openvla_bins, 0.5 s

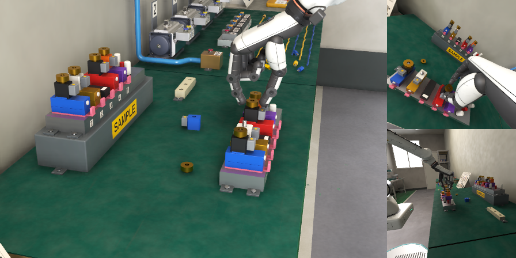R 131 -69 1113, -2 91 41, -97 -12 23, 14, tips 21 42 176, 23 91 178, 10 63 98, -14 59 88, -31 57 80. Base. Camera 517, 2 -91 -41

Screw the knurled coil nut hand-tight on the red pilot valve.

128 128 128 128 128 128 1 119 139 128 138 117 128 128 128 128 128 128 128 128 128 128 128 128 128
